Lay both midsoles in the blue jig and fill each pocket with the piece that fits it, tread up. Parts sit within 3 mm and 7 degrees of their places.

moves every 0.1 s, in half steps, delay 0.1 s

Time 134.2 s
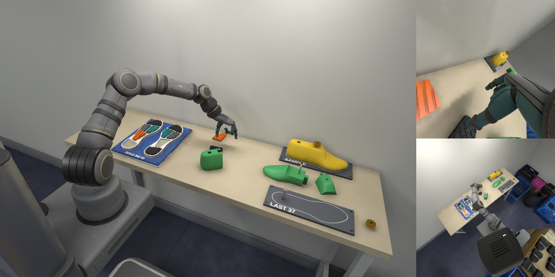C534 R517645470501600499598499482049t512497605i513581606m506537562e432567430

R445548479502478501500t500501500i500499500m499500500
R472542489t500499500i500502500
Rm500500501
hold
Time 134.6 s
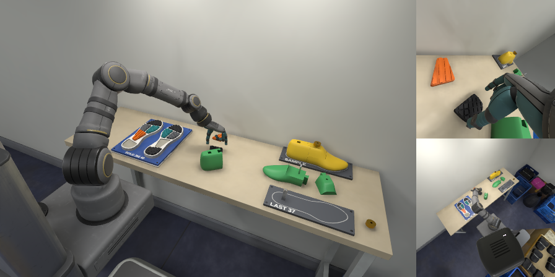C534 R510651467500600500600500491048t512499605i513581606m505537562e427565429

hold
hold
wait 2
R500518500t500503500i500497500
R500536500498500500500
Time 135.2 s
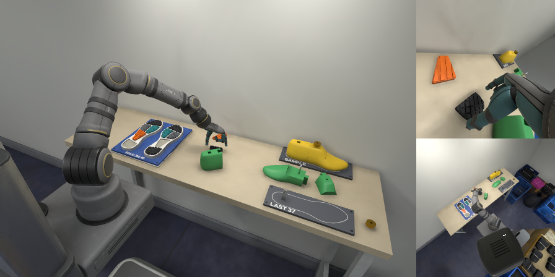C534 R510652467500600500600500491048t512498605i513581606m505537562e427565429

R500542500i500497500
R500536500t500503499i500497499
R500522500
Rt500503500i500497500
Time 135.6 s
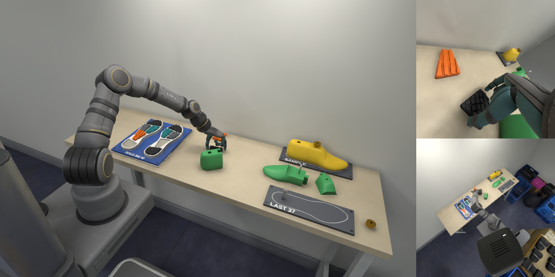C534 R510658467500600499600500491041t512503604i513576605m505537562e428568431

Rt500505500i500494500
Ri500494500
R502500500
Rt500502500i500498500
Rt500506500i500494500m500500498
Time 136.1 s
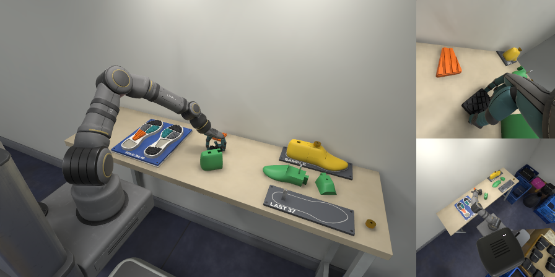C534 R510658467500600499600500491037t512505604i513572605m505537562e428569431

Rt501511500i501490500m500500497
R500496500
R496474501t501512499i501488499m500500497
R487450499m500500497
R457430501500504500500
